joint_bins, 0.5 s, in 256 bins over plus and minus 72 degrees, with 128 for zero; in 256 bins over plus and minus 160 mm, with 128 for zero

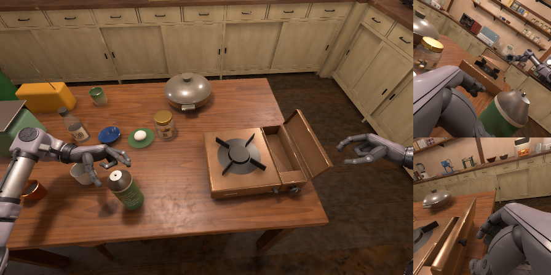R joints 61 24 40 67 -86 -9, 686 -323 872, -18 73 -66, 97 23 -1, 35, tips 15 22 124, 23 72 125, 5 72 125, -11 40 66, -27 38 59. L joints 22 49 74 121 -97 -2, 454 373 853, -47 -81 -34, -86 50 0, 83, tips 15 2 124, 25 -96 127, 5 -96 125, -11 -40 66, -27 -38 60. Torso joints 619. Base. Head 14 52. Camera 233 19 1406, 60 15 -78, 25 -97 0

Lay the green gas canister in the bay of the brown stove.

128 128 128 128 128 128 94 128 128 128 128 128 128 128 128 128 128 128 128 128 128 128 117 126 136 128 136 125 169 129 122 128 128 133 129 128 132 128 128 128 128 128 128 127 128 128 128 128 128 128
